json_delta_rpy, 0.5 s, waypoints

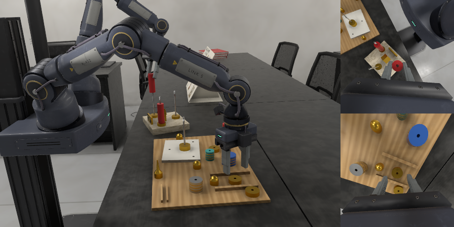R 628 -365 62, 0 0 -100, 87 50 0, 55. L 356 213 223, -22 -38 -90, -86 51 -1, 27. Base. Camera 481 -1149 483, -4 95 -31, 100 2 -6

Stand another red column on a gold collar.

{"right": {"position": {"x": 0.1, "y": 0.0, "z": 0.0}}, "left": {"position": {"x": 0.3, "y": 0.5, "z": -55.3}, "grip": 0.18}, "base": {"forward": 0.0, "left": -0.1, "turn_left": 0.0}}
